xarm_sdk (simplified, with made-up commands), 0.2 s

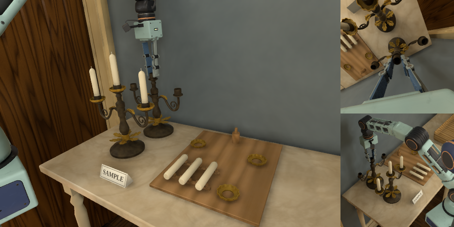R 614 179 265, 1 0 -100, 2 100 0, 27. Camera 74 -523 428, 61 70 -37, 73 -68 -8
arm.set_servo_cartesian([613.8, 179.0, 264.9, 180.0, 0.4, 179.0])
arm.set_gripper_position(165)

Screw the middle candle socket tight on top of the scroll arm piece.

arm.set_servo_cartesian([612.8, 179.1, 264.9, 180.0, 0.4, 152.0])
arm.set_gripper_position(2)
